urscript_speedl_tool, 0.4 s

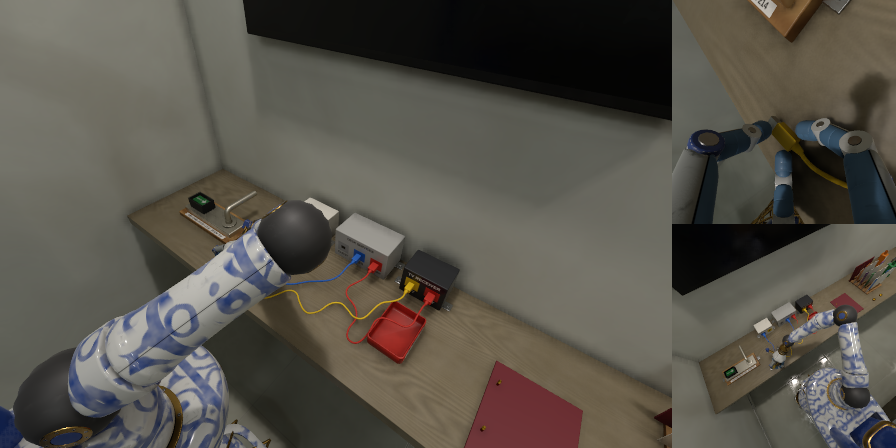R -294 685 599, -56 78 28, 70 63 -33, 28, tips 0 -22 146, 19 11 146, -19 10 146. Base. Camera 705, 2 65 76, 100 -2 0

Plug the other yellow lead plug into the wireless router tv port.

speedl(in_tool([0.000, 0.000, 0.004, 0.00, 0.00, 0.00]), a=5)
rq_move(219)
set_thumb([0.000, 0.011, 0.003])
set_index([-0.011, -0.006, 0.001])
set_middle([0.011, -0.006, 0.001])
set_base([0.000, 0.000, 0.000])
